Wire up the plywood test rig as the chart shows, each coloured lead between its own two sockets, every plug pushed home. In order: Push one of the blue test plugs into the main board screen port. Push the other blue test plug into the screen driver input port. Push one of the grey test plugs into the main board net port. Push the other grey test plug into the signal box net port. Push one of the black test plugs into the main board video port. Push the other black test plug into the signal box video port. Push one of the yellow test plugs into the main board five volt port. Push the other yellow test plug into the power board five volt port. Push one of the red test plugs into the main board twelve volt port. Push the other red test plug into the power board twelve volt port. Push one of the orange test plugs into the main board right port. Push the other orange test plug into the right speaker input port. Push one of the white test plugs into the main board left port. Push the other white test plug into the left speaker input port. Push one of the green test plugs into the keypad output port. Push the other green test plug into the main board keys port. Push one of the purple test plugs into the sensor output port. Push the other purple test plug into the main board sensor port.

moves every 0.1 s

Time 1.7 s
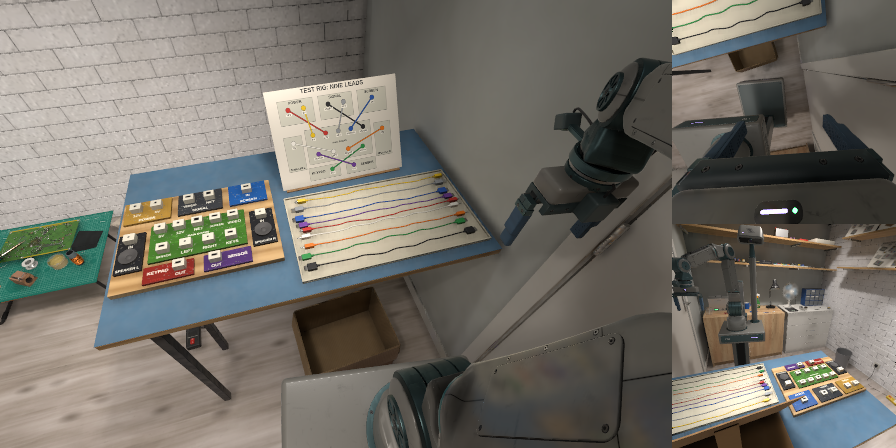C550 R584604330500600500599500514110e546523254 E493550

hold
E505500
E520502
E541503
E567506
E592508
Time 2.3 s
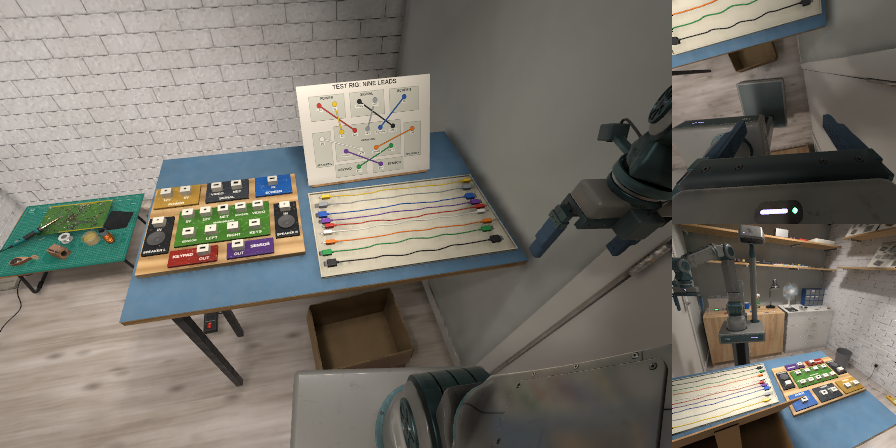C551 R593604322500600500600500504110e548522250 E498550

E616510
E637511
E654512
E668513
E678514
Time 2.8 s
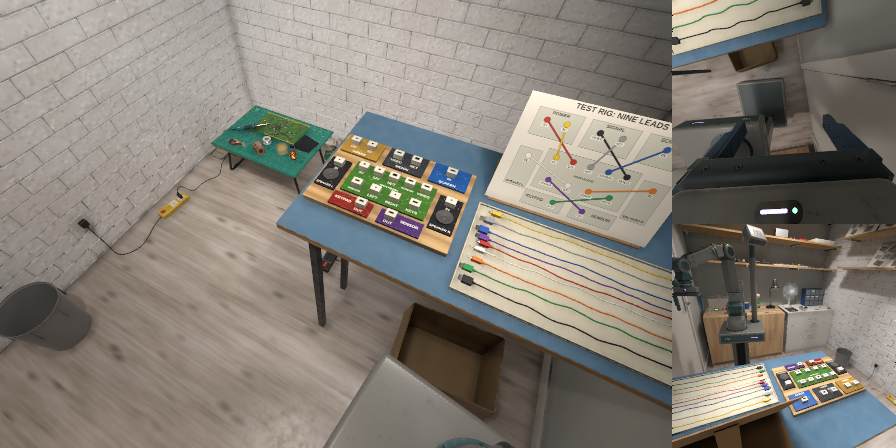C554 R630603236500600500576500435110e548521215 E542554

E684515
E685515
E681515
E673514
E661514
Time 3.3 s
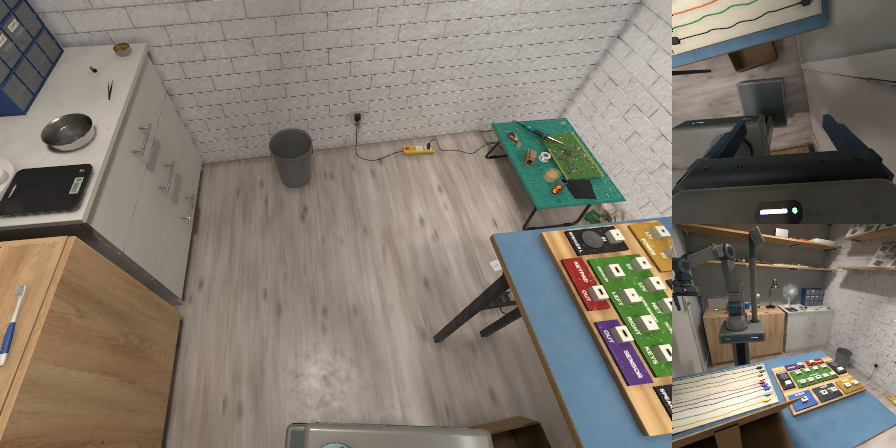C559 R579601130500600500489500401110e514520186 E597558

E645512
E626511
E603508
E578506
E551504
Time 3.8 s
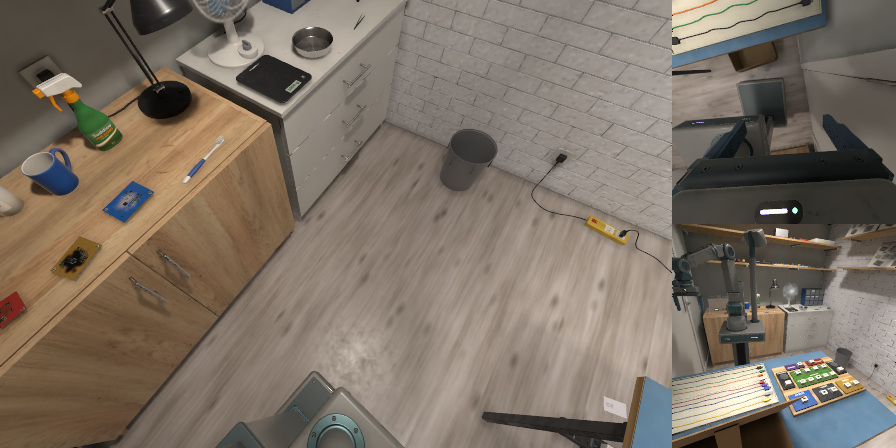C562 R500600106500600500431500428110e483519189 E635562

hold
hold
hold
hold
hold
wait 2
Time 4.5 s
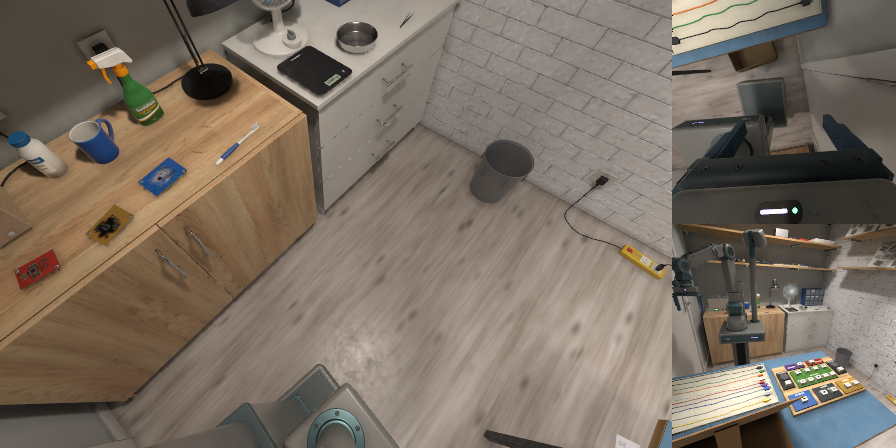C562 R488600107500600500424500435110e479519191 E640562

B499500502
B497500510
B493500521
B488500534
B484499545
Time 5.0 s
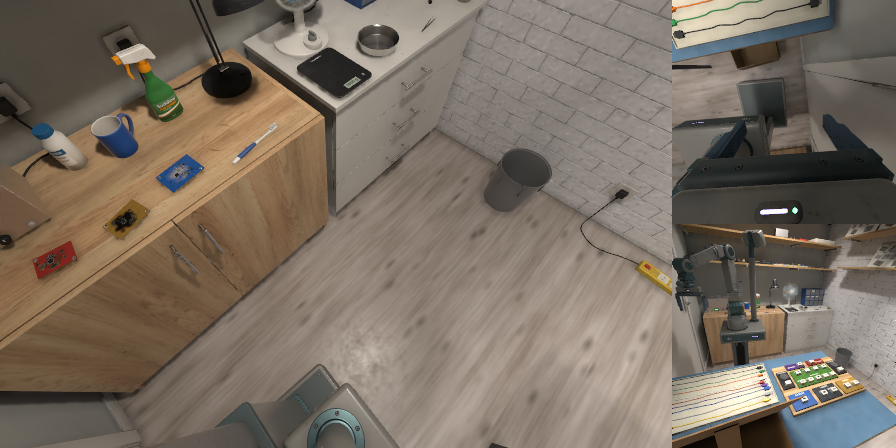C562 R488600107500600500424500435110e479519192 E640562

R500500501 B481499554
R501500500 B478499562
B476499567
B474498575
B472498580
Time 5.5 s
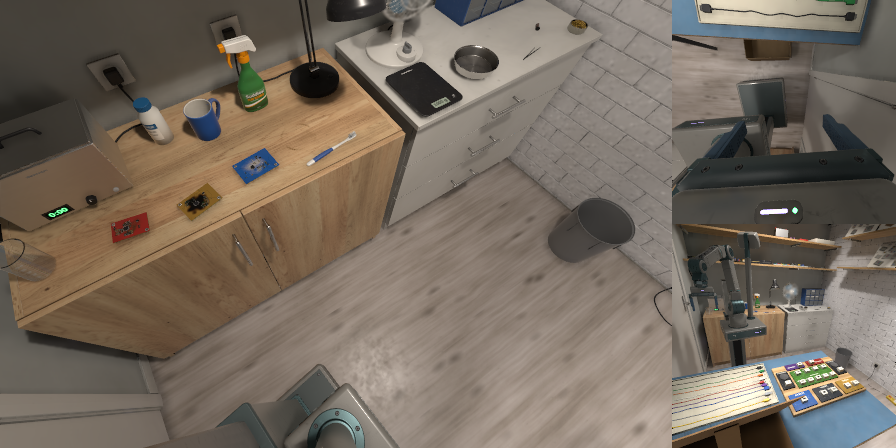C562 R488600107500600500424500435110e480519190 E640562

B471498582
B471498582
B471498582
B472498580
B473498576
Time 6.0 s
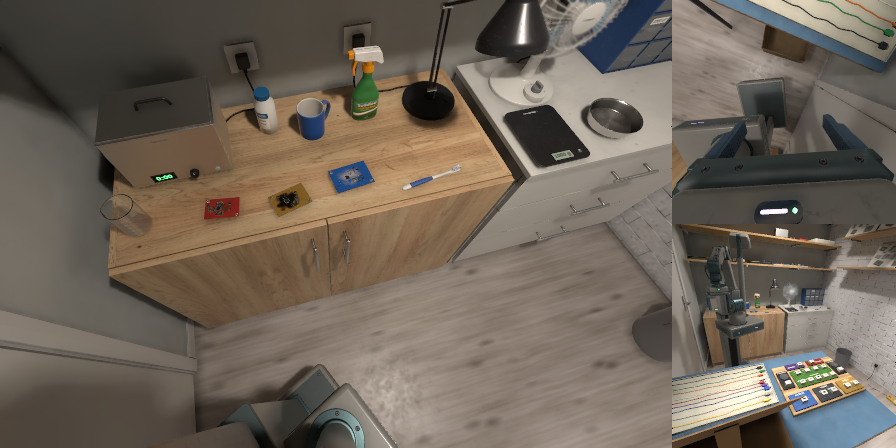C563 R488600107500600500424500435110e480519190 E640562

B475498572
B477498564
B480498555
B483499545
B487499535
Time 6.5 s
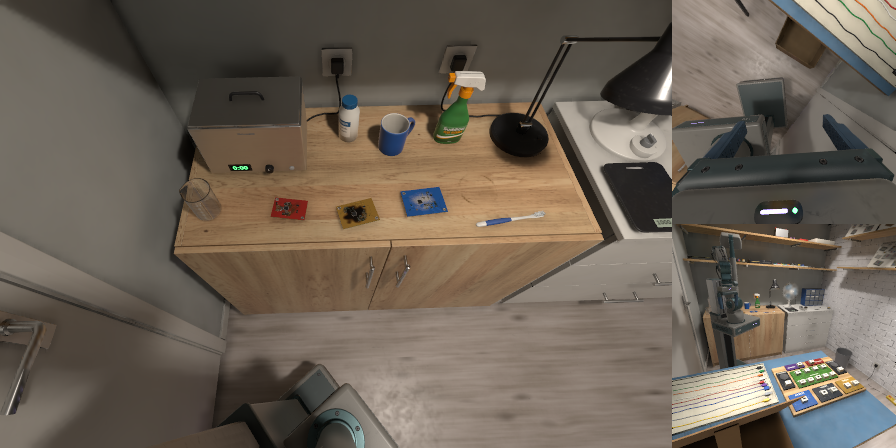C562 R488600107500600500424500435110e480519191 E640562

B491499525
B495499515
R499500500 B501499508
B512499511
R500500499 B526500525
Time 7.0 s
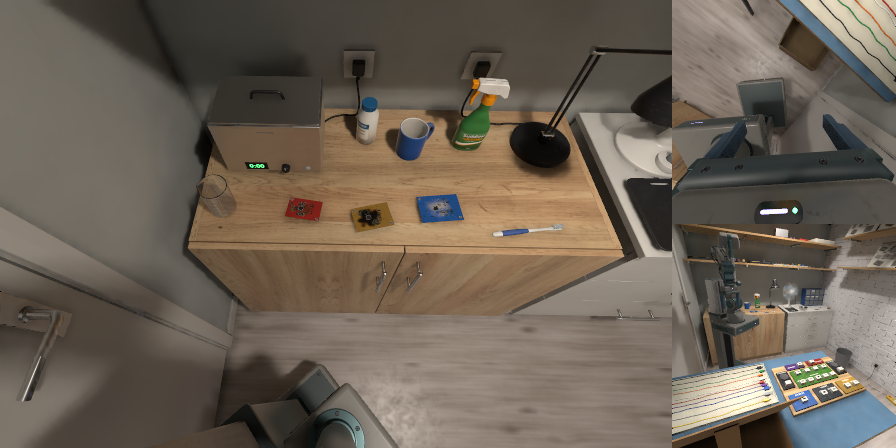C563 R488600107500600500424500435110e479519192 E640562

B540501543
R503501498 B551502556
B559503561
B563504566
B563504567
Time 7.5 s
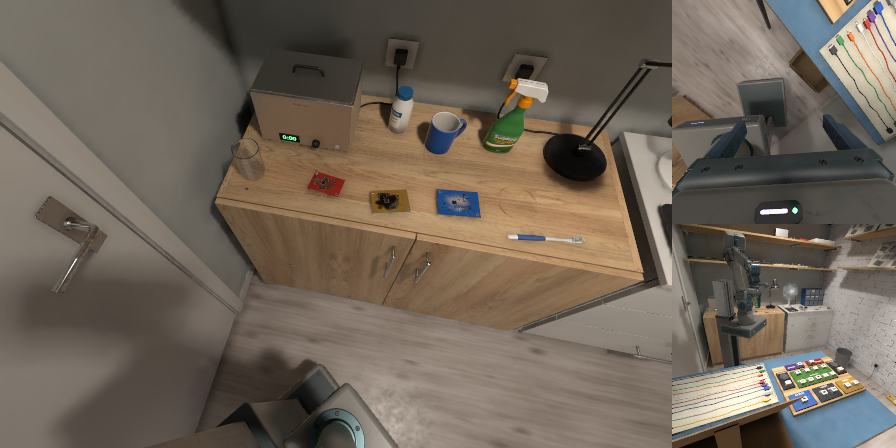C562 R488600107500600500424500435110e477519194 E640562

B559504562
B552503553
B543502543
B530502529
B515501515
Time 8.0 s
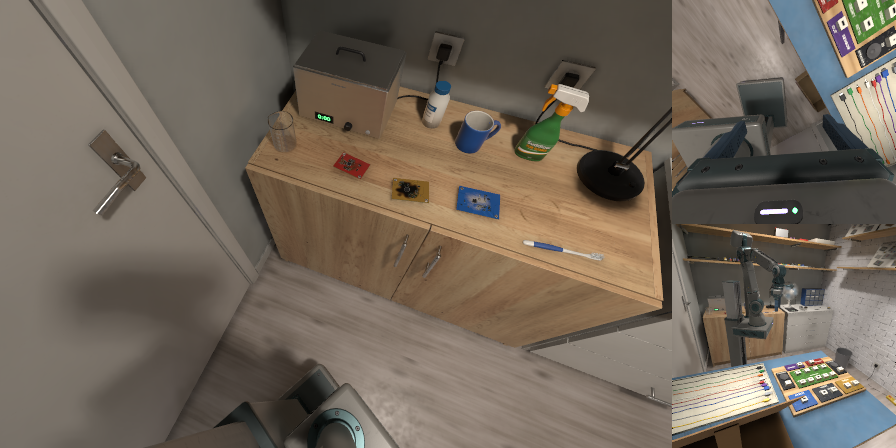C562 R488600107500600500424500435110e478519193 E640562

R498499502 B504501500
B501501486
B503501476
B505501466
R500500499 B507501458
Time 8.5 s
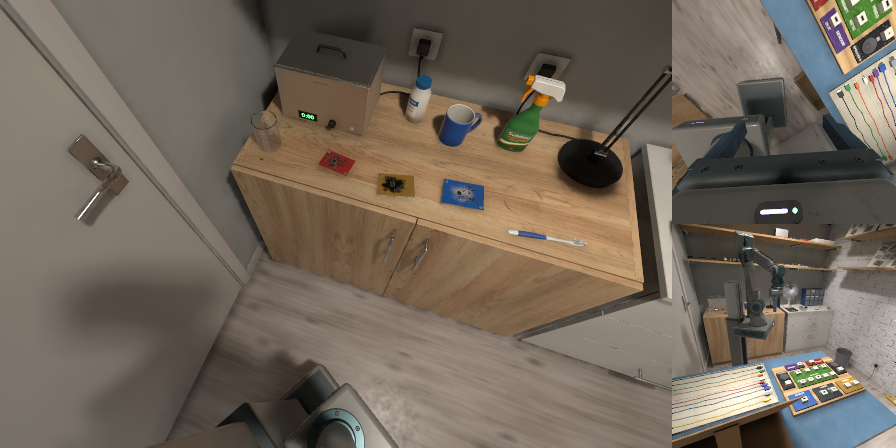C562 R488600107500600500424500435110e479519192 E640562

R499500500 B508501449
R499500500 B509500441
B511500433
B512500427
B513500422
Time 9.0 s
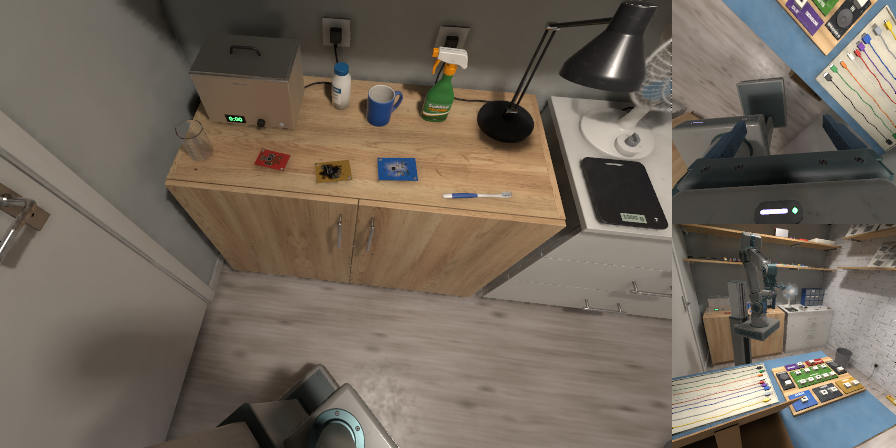C562 R488600107500600500424500435110e478519192 E640562

B513500417
B514500414
B514500413
B514500412
B514499413
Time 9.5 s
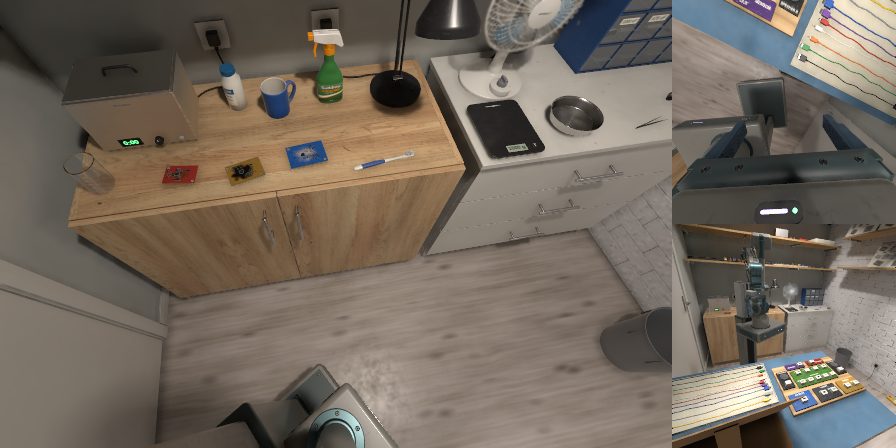C562 R488600107500600500424500435110e478519192 E640562

R499500500 B513499415
B513500419
B512500425
B511500431
B510500438
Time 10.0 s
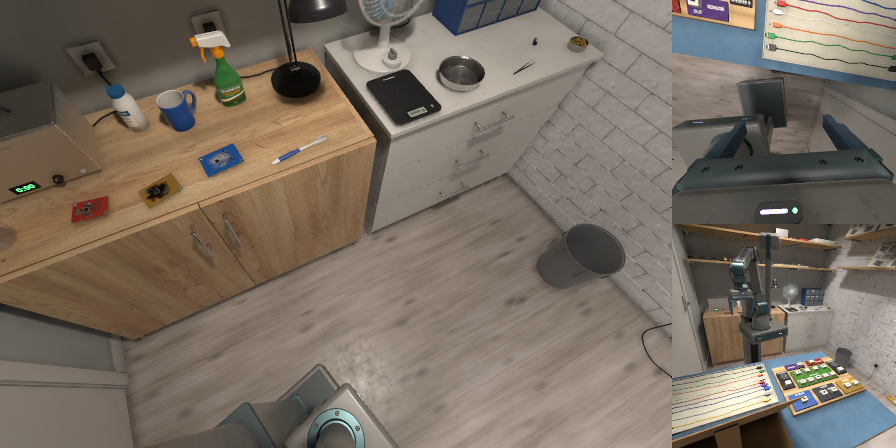C562 R488600107500600500424500435110e479519192 E640562

R500500500 B509500447
R501500500 B508500456
B506500466
B504500477
B502500488
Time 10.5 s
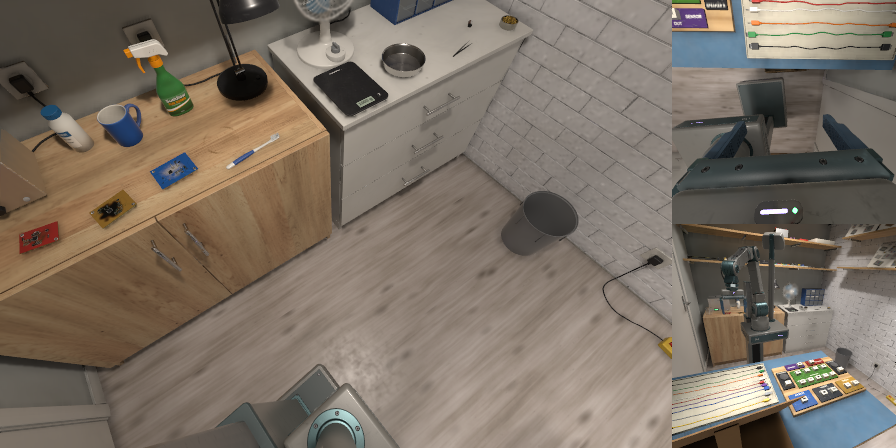C562 R488600107500600500424500435110e479519192 E640562

R501500500
hold
hold
hold
B500500500 E499500
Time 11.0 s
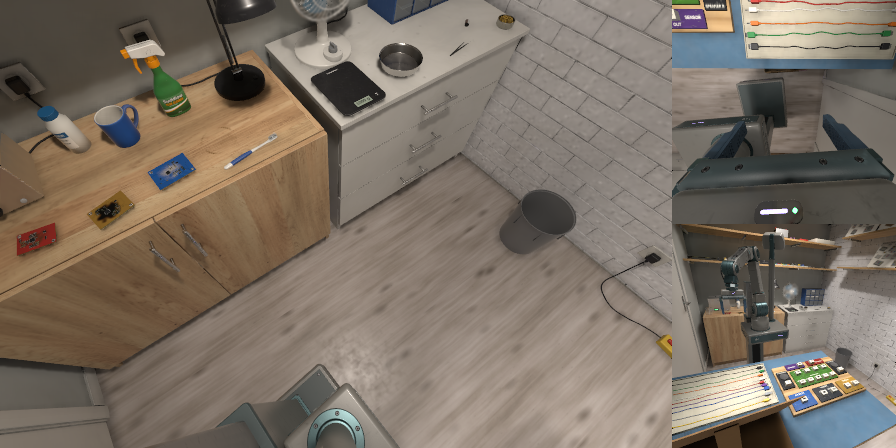C562 R488600107500600500424500435110e479519191 E640562

E490499
E474497
E451494
E426491
E402488
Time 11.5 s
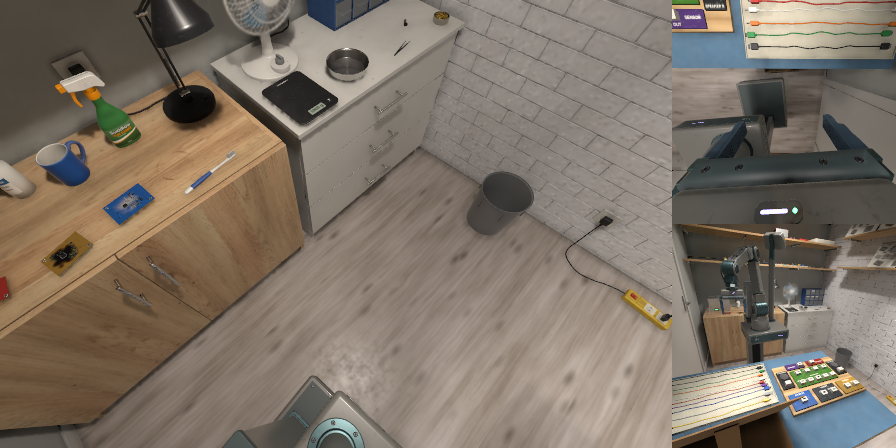C561 R516601106500600500440500420110e489519187 E628561

E380485
E360483
E344481
E330479
E321478
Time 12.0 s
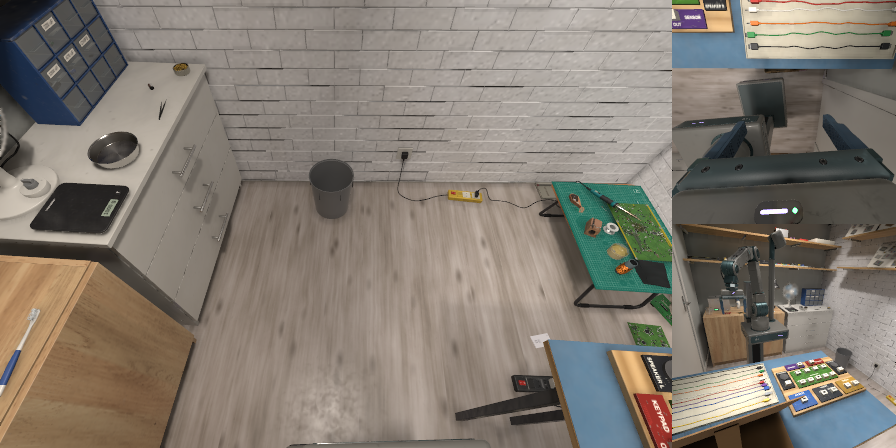C556 R601602151500600500513500401110e525521189 E583555

E315477
E314477
E316477
E323478
E333479
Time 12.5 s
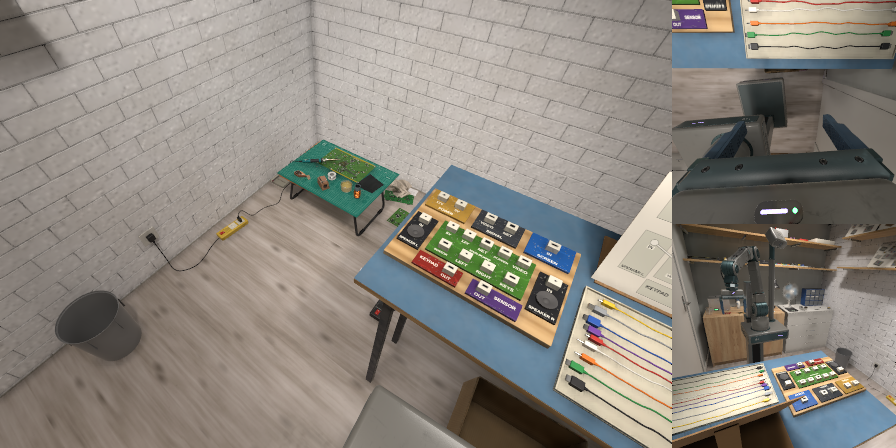C549 R625605266500600500589500455110e551523225 E527548

E347481
E365484
E385486
E408489
E433492
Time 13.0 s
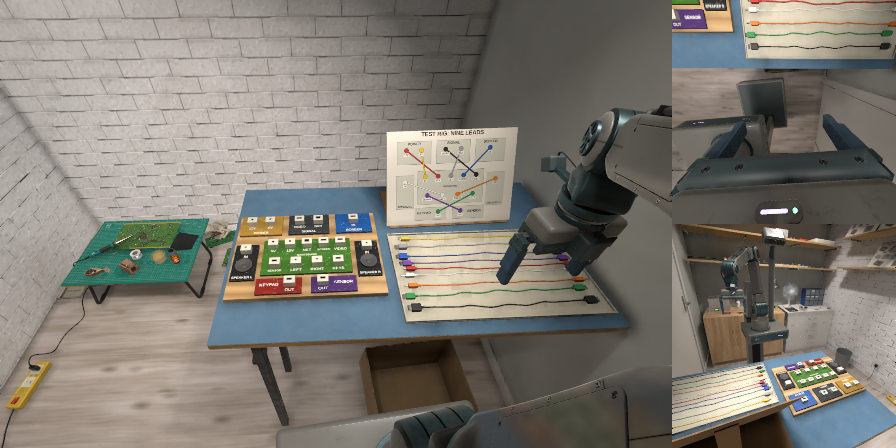C544 R578606333500600500598500519110e544525255 E490544

E459495
hold
hold
hold
hold
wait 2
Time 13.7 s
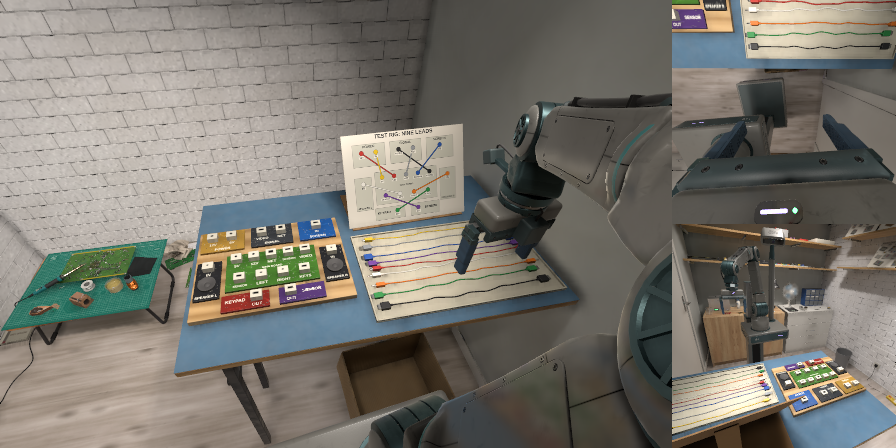C543 R567606340500600500596500529110e541525259 E484543

R497506507498504501460
R493513515495508503460
R490519523492512504460
R488522525492514505460
R488523525492515506460
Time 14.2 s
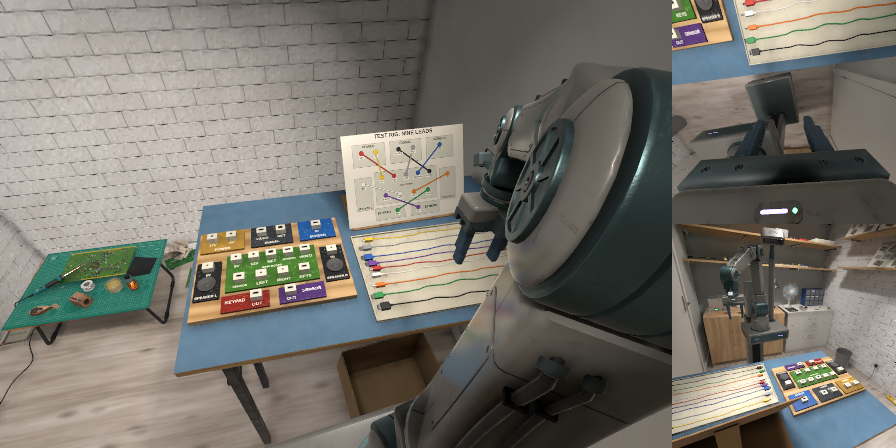C543 R563613348494599491599508514041e534524278 E484543

R488522525491516506485
R488521526491516505500
R488521525491515505500
R488520523491515506500
R488520524491515506500
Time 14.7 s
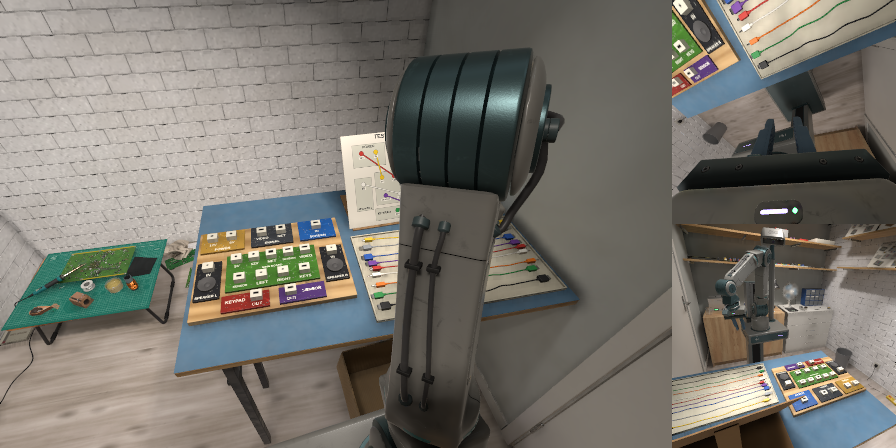C543 R557625361479595478597517483026e525530309 E484543

R488520524492515506500
R488520524492515506500
R489519523491516505500
R488519524491516505500
R488519524491515506500
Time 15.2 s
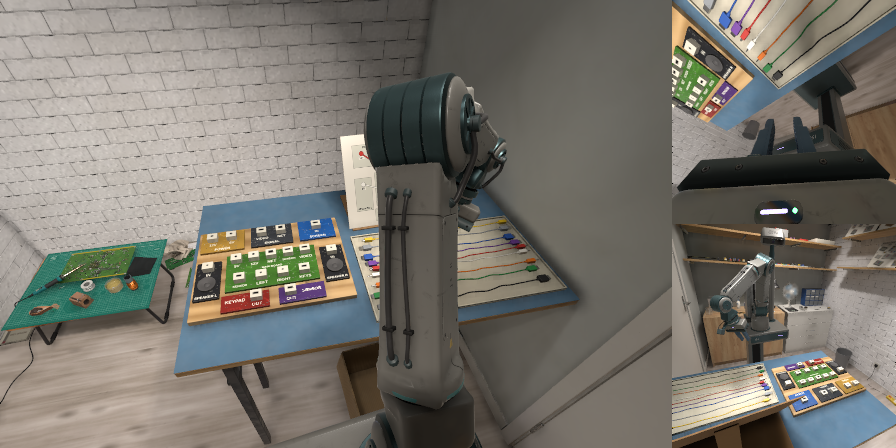C543 R550635374463588470586521454026e524542330 E484543

R488519524492515506500
R488519524492515506500
R488519524491516506500e504528528
R488519525491516506500e504529527
R488519526491516505500
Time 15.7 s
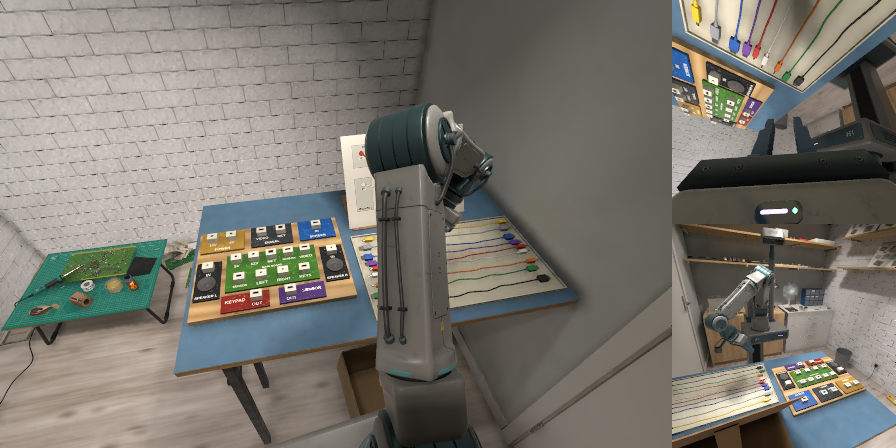C543 R544645387446578469568519429026e526557346 E484543

R488519526492515505500
R488520526492515506500
R488521527491516506500
R488521527491516506500
R487521528492516506500
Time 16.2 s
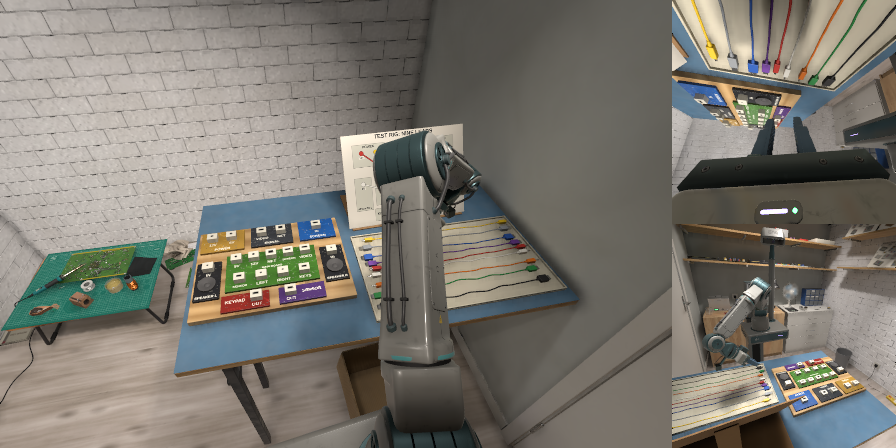C543 R537656401430567474544511411026e531572356 E484543

R488522529492516505500
R487525527492514505500
R488528523493512504500
R489529516496509503500e502526510
R491528510498506502500e499523508
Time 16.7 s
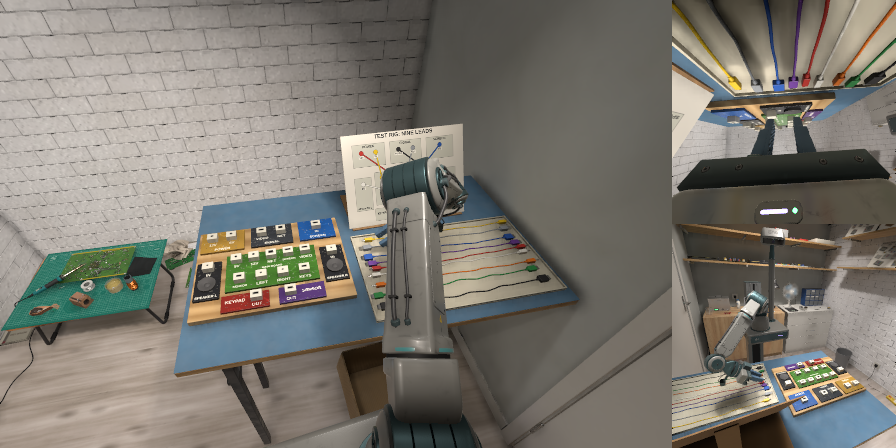C543 R531667412421559482523501403026e535587363 E484543

R494524504
R496518501
R498510500
R499505500
hold
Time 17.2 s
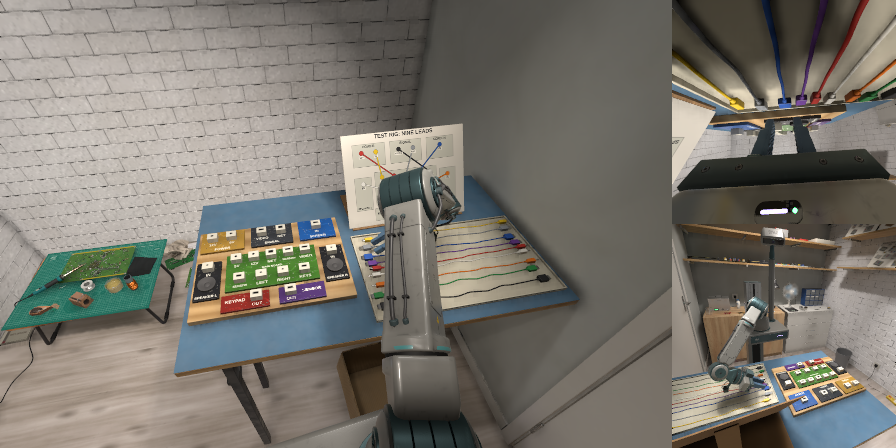C543 R529677414420557484519500402026e535592365 E484543

R500501500
hold
hold
R501507499500500500486
R502513499
R501514499
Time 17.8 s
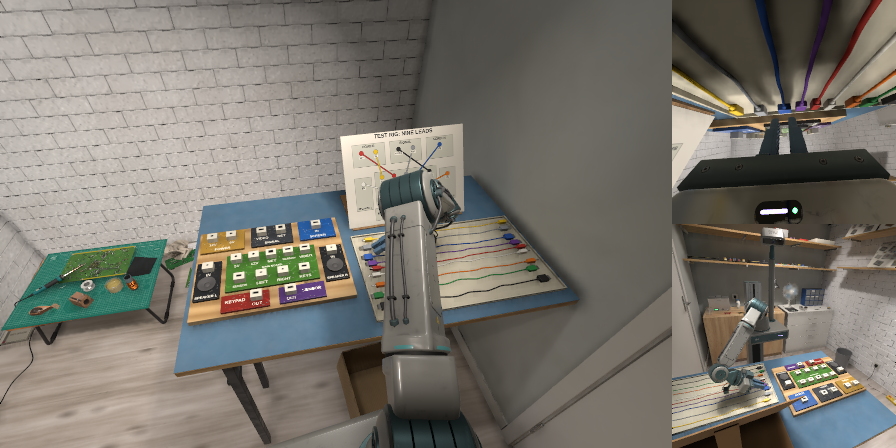C543 R529680414420557484519500402012e536594365 E484543

R500511499
R499510499
R499509500
R499505500
hold
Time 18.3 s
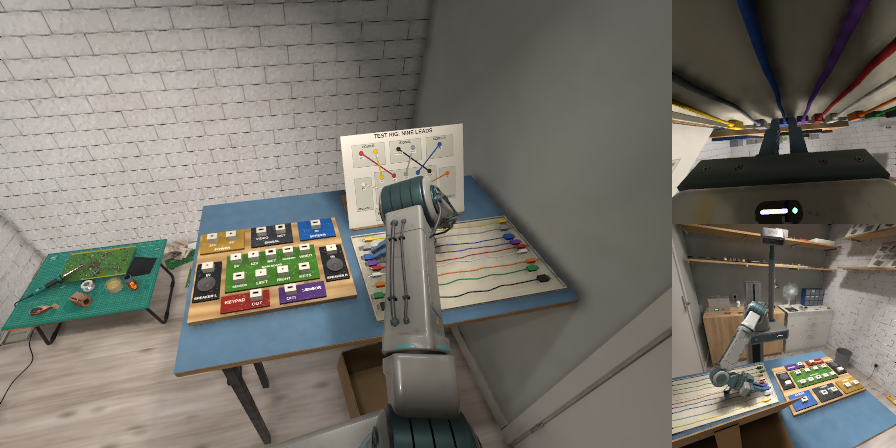C543 R529685414420557484519500402012e536598366 E484543

hold
R500500500500500500488
hold
hold
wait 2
R503500501
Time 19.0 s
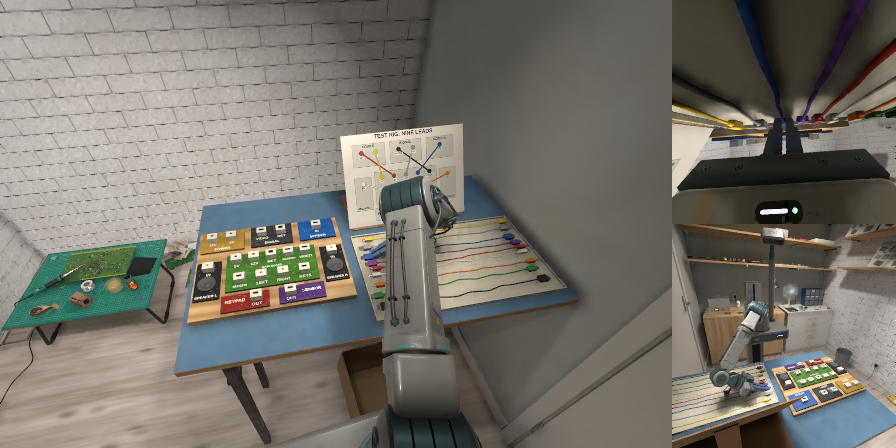C543 R529685414419557484519500402005e536598366 E484543

R506500501
R509500502
R509500502
R508500502
R508500502
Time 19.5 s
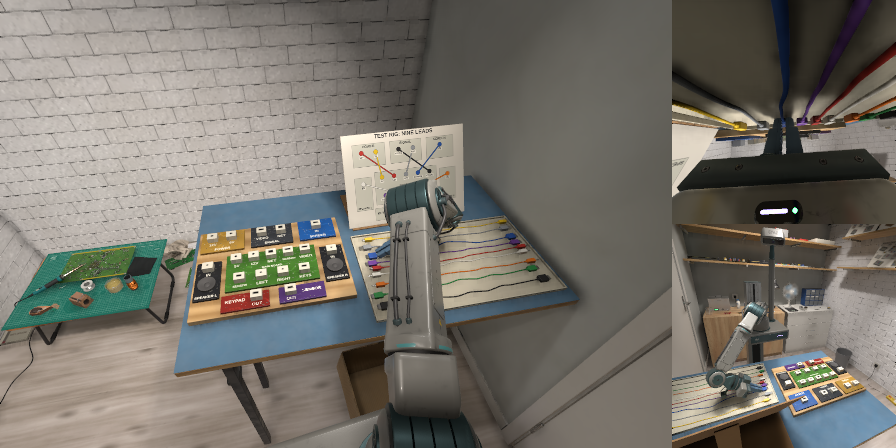C543 R533685415419557484519500402005e539599366 E484543

R508500502
R507500501
R505499501
R502499500500500500521
hold
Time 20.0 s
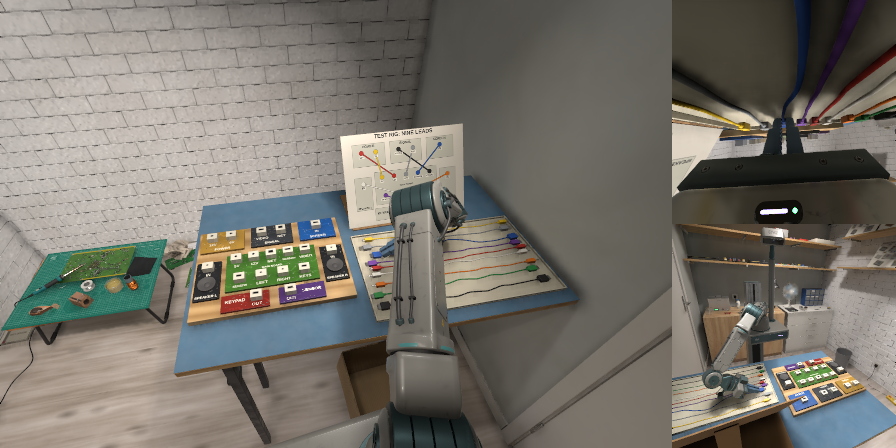C543 R535685415420557484519500402019e541600366 E484543

R500500500
hold
hold
hold
R500500500500502500500
R500499499500505500500
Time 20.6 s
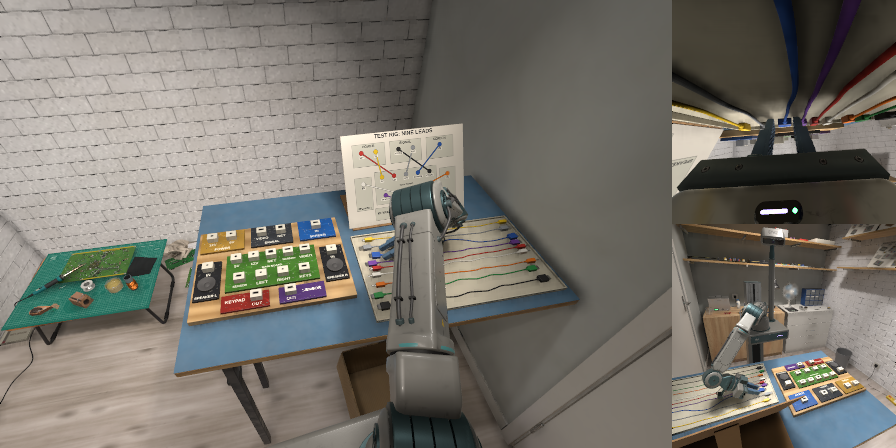C543 R536685415419557486517500401026e541600366 E484543

R499498499500506500500
R498498500500506500500
R496500500
R495500500e493498500
R494500499
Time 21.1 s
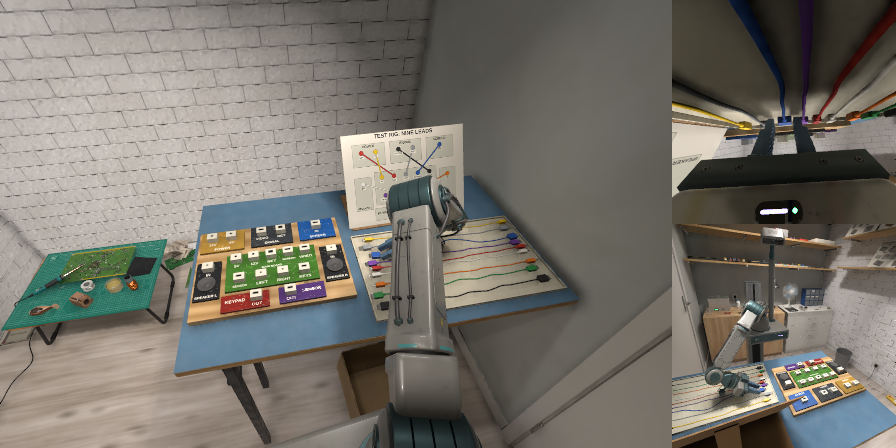C543 R534684415418557491511500401026e539597366 E484543

R494500499
R495499499
R495499500
R495501500
R495503499
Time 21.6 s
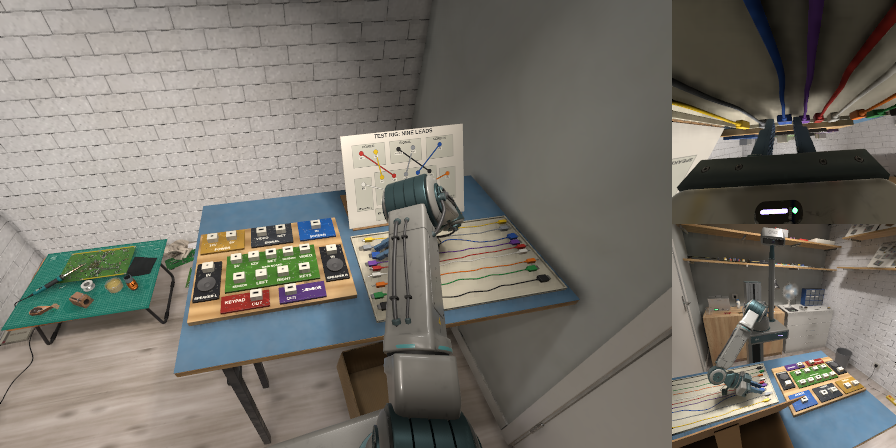C543 R531685415418557491511500401026e537596366 E484543

R497504499
R498505500
R499504500
R500500499
hold
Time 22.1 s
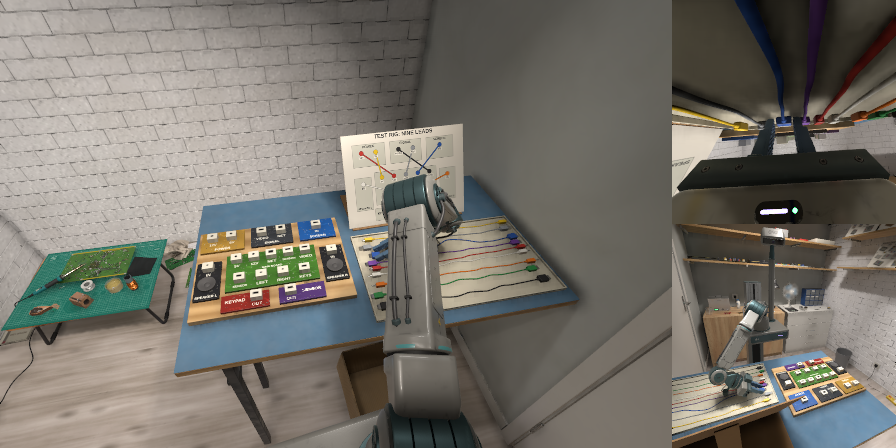C543 R530685415418557491511500401026e537596366 E484543

hold
hold
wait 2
R500500500500501500474
hold
hold
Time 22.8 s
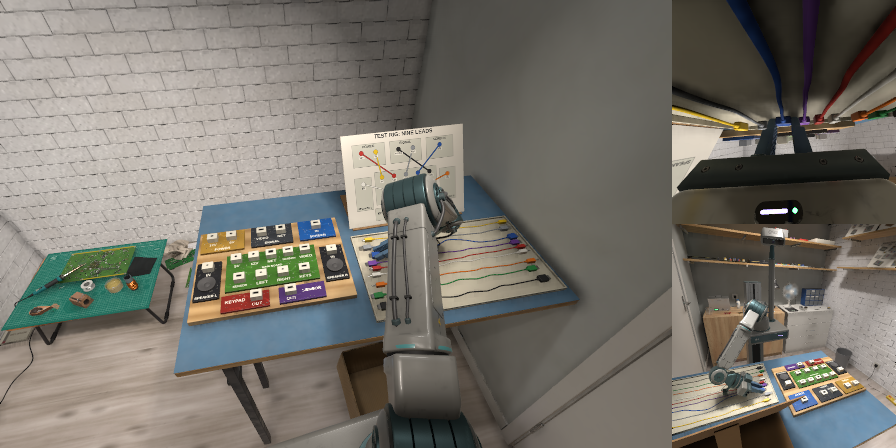C543 R530685415418557492510500400020e537596366 E484543

hold
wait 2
R500490500503497497500
R500479500506494495500
R495473499510491493500
R491475497511489492500
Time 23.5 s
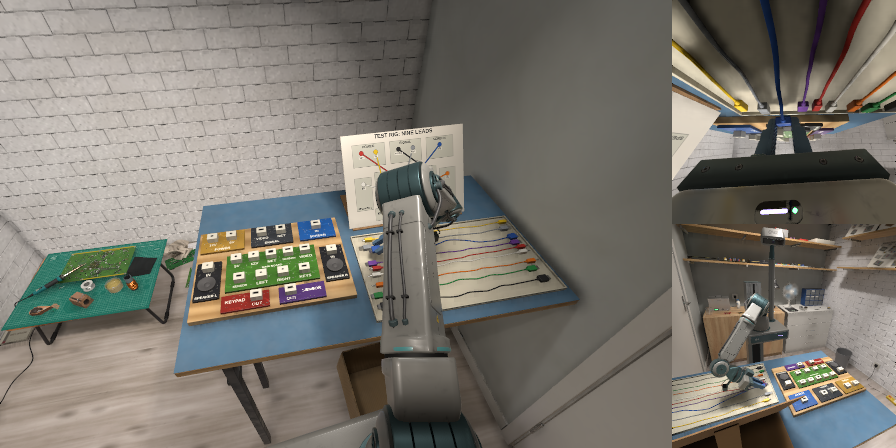C543 R529677414424564491520509402020e533589364 E484543

R487478497512488490500
R485482497512488490500
R483485497512488491500
R483487496512488491500
R482488496513488490500e471476484
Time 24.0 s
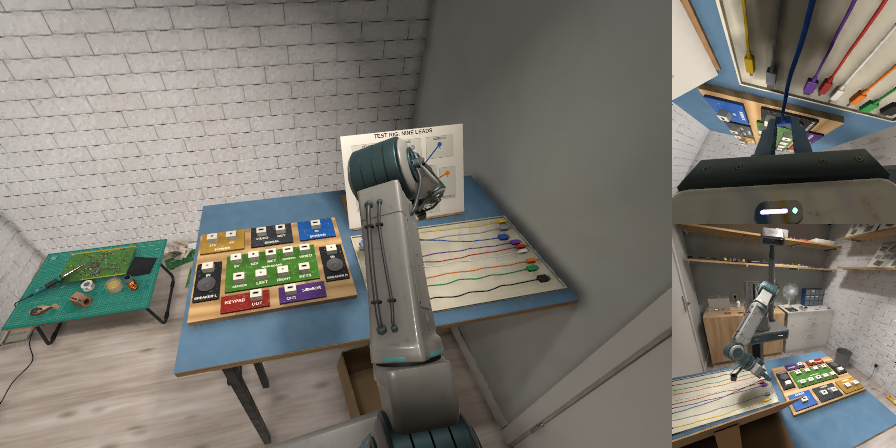C543 R521669412438578492543525413020e521574357 E484543

R482488497513488490500e471478483
R481489497512488490500
R481490497512488491500
R481491497512488491500
R480493497512489491500
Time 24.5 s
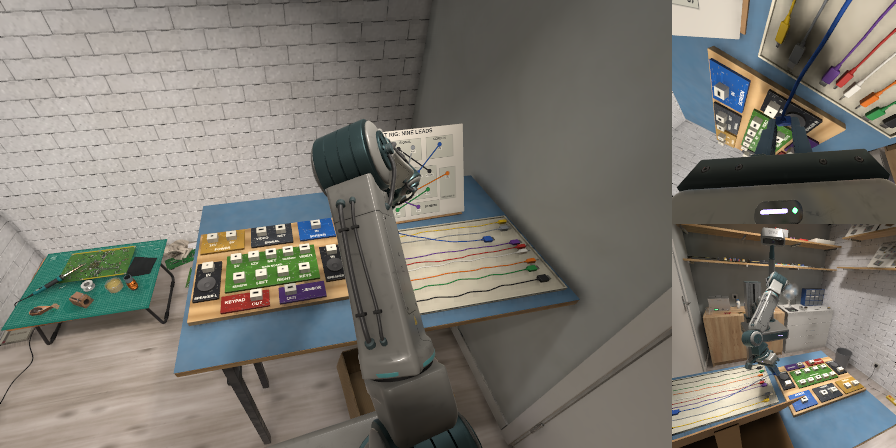C543 R511664411453588500565534432020e508563347 E484543

R479494497512489490500
R479495497513488490500
R479496497513488490500
R480497497512489491500
R479497498512489491500
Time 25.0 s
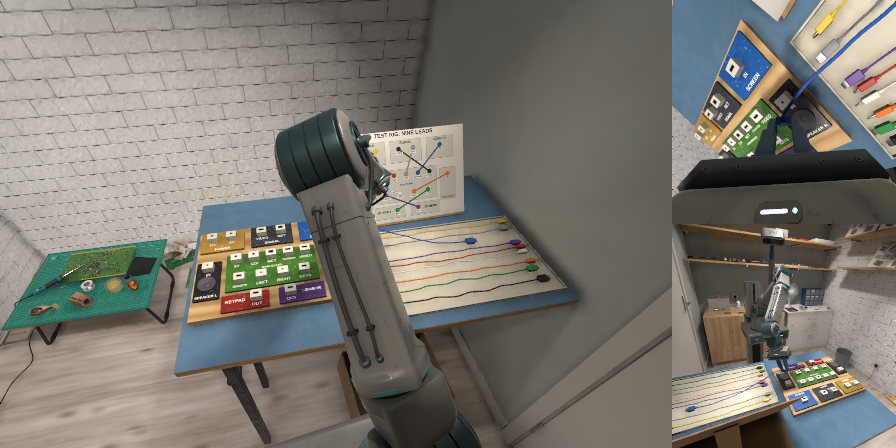C543 R500662409467594512582535455020e498554336 E484543

R478498498512488490500
R478499497513488490500e482491480
R478500497513488491500
R478501497512489491500
R478501498512489490500
